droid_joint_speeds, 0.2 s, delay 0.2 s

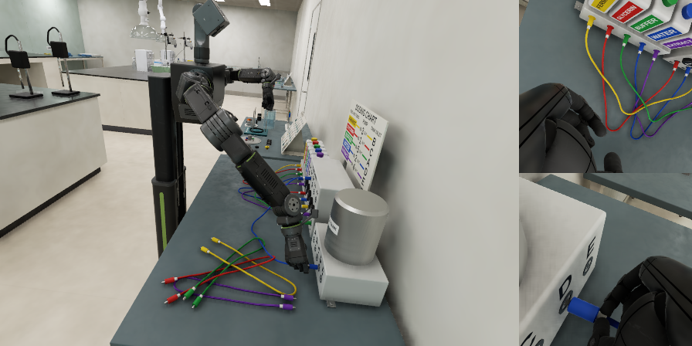R joints 72 61 -121 64 -126 34 -39, 520 -561 39, 41 19 -89, -1 -98 -21, 0, tips 15 31 91, 16 44 92, 5 38 53, -9 36 47, -18 35 43. L joints 111 97 -105 129 -57 74 -90, 329 240 367, -27 -91 -32, -43 -18 88, 10, tips 15 -23 91, 14 -56 92, 5 -36 62, -9 -34 55, -18 -33 50. Torso joints 871. Base. Camera 363 -1207 628, -2 91 -41, 99 6 9

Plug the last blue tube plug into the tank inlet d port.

[-0.02, -0.10, 0.01, -0.12, 0.09, -0.01, -0.06, 0.99, 0.000, 0.000, 0.000, 0.000, 0.000, 0.000, 0.000, 0.000, 0.000, 0.000, 0.000, 0.000, 0.000, 0.000, 0.000, 0.00, -0.01, 0.00, -0.01, 0.00, 0.00, -0.01, 0.87, 0.000, 0.000, 0.000, 0.000, 0.000, 0.000, 0.000, 0.000, 0.000, 0.000, 0.000, 0.000, 0.000, 0.000, 0.000, 0.000, 0.000, 0.000, 0.00]
